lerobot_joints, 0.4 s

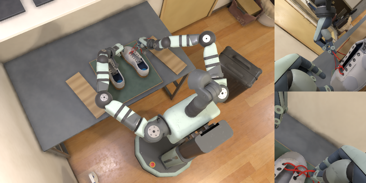R joints 117 21 52 94 34 16 -8, 618 -54 887, 13 31 -94, 99 -6 12, 0, tips 11 36 105, 14 43 105, 5 37 56, -9 35 50. L joints 98 32 83 67 39 -33 -105, 621 73 919, 7 -28 -96, -34 90 -29, 9, tips 13 -24 105, 13 -55 106, 5 -37 62, -8 -34 55. Torso joints 639. Base. Camera -35 455 2260, 26 -23 -94, -52 -85 6
{"right_j1.pos": 117.5, "right_j2.pos": 21.0, "right_j3.pos": 51.8, "right_j4.pos": 94.5, "right_j5.pos": 34.0, "right_j6.pos": 16.3, "right_j7.pos": -8.3, "right_grip.pos": 0, "right_thumb_x.pos": 11.5, "right_thumb_y.pos": 35.7, "right_thumb_z.pos": 105.3, "right_index_x.pos": 14.0, "right_index_y.pos": 42.6, "right_index_z.pos": 105.3, "right_middle_x.pos": 5.0, "right_middle_y.pos": 37.0, "right_middle_z.pos": 56.2, "right_ring_x.pos": -8.7, "right_ring_y.pos": 35.4, "right_ring_z.pos": 49.6, "left_j1.pos": 97.7, "left_j2.pos": 31.6, "left_j3.pos": 82.8, "left_j4.pos": 66.6, "left_j5.pos": 38.6, "left_j6.pos": -33.3, "left_j7.pos": -105.2, "left_grip.pos": 11, "left_thumb_x.pos": 12.6, "left_thumb_y.pos": -24.2, "left_thumb_z.pos": 104.6, "left_index_x.pos": 13.1, "left_index_y.pos": -54.8, "left_index_z.pos": 105.8, "left_middle_x.pos": 5.1, "left_middle_y.pos": -36.6, "left_middle_z.pos": 62.4, "left_ring_x.pos": -8.3, "left_ring_y.pos": -33.6, "left_ring_z.pos": 55.1, "t1.pos": 639.4, "forward.pos": 0.0, "left.pos": 0.0, "turn_left.pos": 0.0}

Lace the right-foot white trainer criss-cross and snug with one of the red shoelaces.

{"right_j1.pos": 115.9, "right_j2.pos": 24.4, "right_j3.pos": 48.4, "right_j4.pos": 93.3, "right_j5.pos": 22.4, "right_j6.pos": 13.7, "right_j7.pos": -23.0, "right_grip.pos": 0, "right_thumb_x.pos": 13.5, "right_thumb_y.pos": 44.5, "right_thumb_z.pos": 102.7, "right_index_x.pos": 15.2, "right_index_y.pos": 35.8, "right_index_z.pos": 103.1, "right_middle_x.pos": 5.0, "right_middle_y.pos": 36.9, "right_middle_z.pos": 56.7, "right_ring_x.pos": -8.7, "right_ring_y.pos": 35.5, "right_ring_z.pos": 49.6, "left_j1.pos": 97.7, "left_j2.pos": 31.5, "left_j3.pos": 82.8, "left_j4.pos": 66.6, "left_j5.pos": 38.6, "left_j6.pos": -33.3, "left_j7.pos": -105.2, "left_grip.pos": 11, "left_thumb_x.pos": 12.6, "left_thumb_y.pos": -24.4, "left_thumb_z.pos": 104.5, "left_index_x.pos": 13.0, "left_index_y.pos": -54.6, "left_index_z.pos": 105.8, "left_middle_x.pos": 5.0, "left_middle_y.pos": -36.7, "left_middle_z.pos": 62.5, "left_ring_x.pos": -8.2, "left_ring_y.pos": -33.6, "left_ring_z.pos": 55.2, "t1.pos": 639.3, "forward.pos": -0.1, "left.pos": 0.0, "turn_left.pos": 0.0}
